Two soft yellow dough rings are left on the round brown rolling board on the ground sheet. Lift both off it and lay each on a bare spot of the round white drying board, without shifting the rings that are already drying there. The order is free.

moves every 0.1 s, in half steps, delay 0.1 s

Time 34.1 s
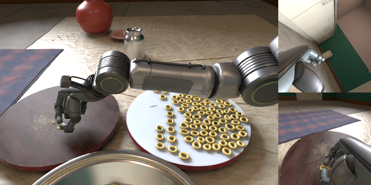C535 R443601356460587470441500580002t521540628i522568630m508552587r489548577l475547570e566560349 L463517163426488566566499575114t518513647i525376648m505376649r485375645l467377622e597548125

R566478530486512521500
R591478537483516523500
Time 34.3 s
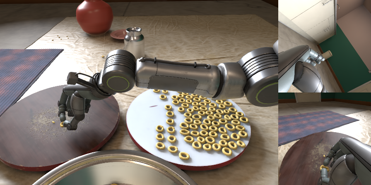C535 R446599357456584469442500582002t521540628i522568630m508552587r489548577l475547570e569561350 L463517163426488566566499575114t518513647i525376648m505376649r485375645l467377622e597548125

R610480543483520523500
R616484542484520520500i500499500
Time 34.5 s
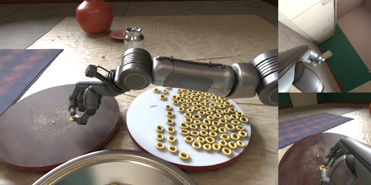C535 R456596362447578467448500585002t521540628i522568630m508552587r489548577l475547570e584565354 L463517163426488566566499575114t518513647i525376648m505376649r485375645l467377622e597548125

R617488544491520512500
R616496542496520502500
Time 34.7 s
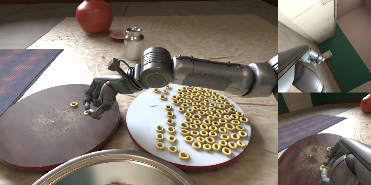C535 R466595365441574468453501588001t521540628i522567630m508552587r489548577l475547570e595566357 L463517163426488566566499575114t518513647i525376648m505376649r485375645l467377622e598548125

R610506543503520489500
R603516544511518478500t500501500
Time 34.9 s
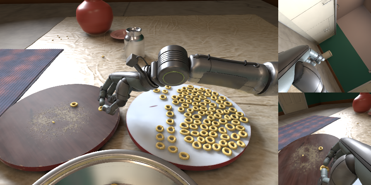C535 R475595369440575472459501591001t521540628i522567630m508552587r489548577l475547570e604566358 L463517163426488566566499575114t518513647i525376648m505376649r485375645l467377622e598548125

R589524543516516471500
R577530538519516467500
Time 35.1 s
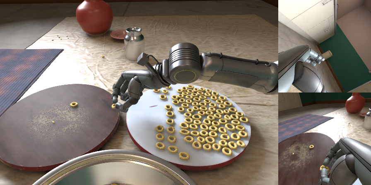C535 R482596372444579476462501593001t521541628i522567630m508552587r489548577l475547570e607566358 L463517163426488566566499575114t518513647i525376648m505376649r485375645l467377622e597548125

R564536529516514466500i500499500
R553540519512512468500
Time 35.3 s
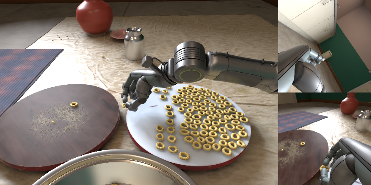C535 R488599376450585483466499594001t521541628i522567630m508552587r489548577l475547570e609566358 L463517163426489566566499575114t518513647i525376648m505376649r485375645l467377622e597548125

R541536512506508474500
R528528505503506480500
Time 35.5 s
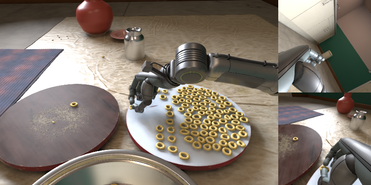C535 R493602377458590487470499595000t521541628i522567630m508552587r489548577l475547570e610567357 L463517163426489566566499575114t518513647i525376648m505376649r485375645l467377622e597548125

R515518503
hold
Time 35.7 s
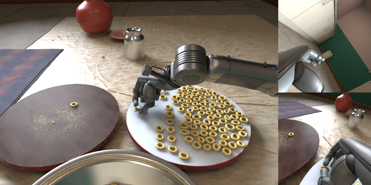C535 R496605378463592489471500596000t521541628i522567630m508552587r489548577l475547570e610567356 L463517163426488566566499575114t518513647i525376648m505376649r485375645l467377622e597548125

hold
hold
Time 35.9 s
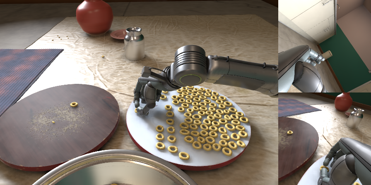C535 R496605378464592489471500596000t521541628i522567630m508552587r489548577l475547570e610567356 L463517163426488566566499575114t518513647i525376648m505376649r485375645l467377622e597548125

hold
R500502500502500499500
R500506500
R500508500
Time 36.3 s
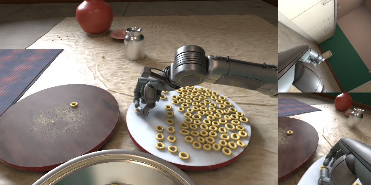C535 R496605378464593489471500596000t521541628i522567630m508552587r489548577l475547570e609567356 L463517163426488566566499575114t518513647i525376648m505376649r485375645l467377622e597548125

R500512500
R500512500
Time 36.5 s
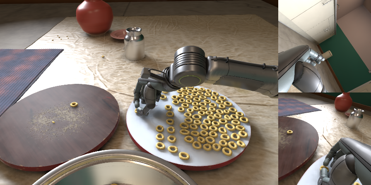C535 R496606378464593490471500596000t521541628i522567630m508552587r489548577l475547570e609567356 L463517163426489566566499575114t518513647i525376648m505376649r485375645l467377622e597548125

R500514500
R500514500
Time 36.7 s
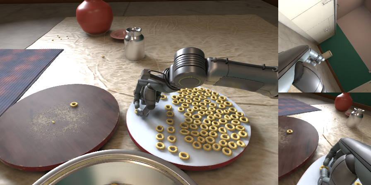C535 R496607378464593490471500596000t521541628i522567630m508552587r489548577l475547570e609567355 L463517163426489566566499575114t518513647i525376648m505376649r485375645l467377622e597548125

R500514500
R500512500
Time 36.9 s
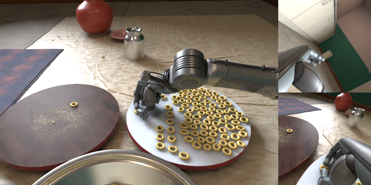C535 R496608378464593489471500596000t521541628i522567630m508552587r489548577l475547570e609567355 L463517163426489566566499575114t518513647i525376648m505376649r485375645l467377622e597548125

R500502500
hold
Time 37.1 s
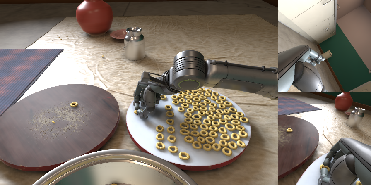C535 R496608378464593490471500596000t521541628i522567630m508552587r489548577l475547570e609567355 L463517163426488566566499575114t518513647i525376648m505376649r485375645l467377622e597548125

hold
Rt499500500
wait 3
Rt500499500i500501500
R500500500t500494501i499507500
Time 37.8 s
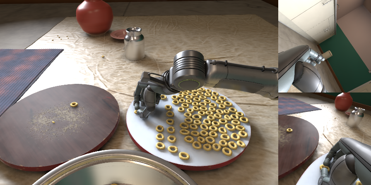C535 R496608378464593490471500596000t521542628i522567630m508552587r489548577l475547570e609567355 L463517163426488566566499575114t518513647i525376648m505376649r485375645l467377622e597548125

Rt499490501i498513500m500500501r500499501l500500501
Rt499490502i498513500
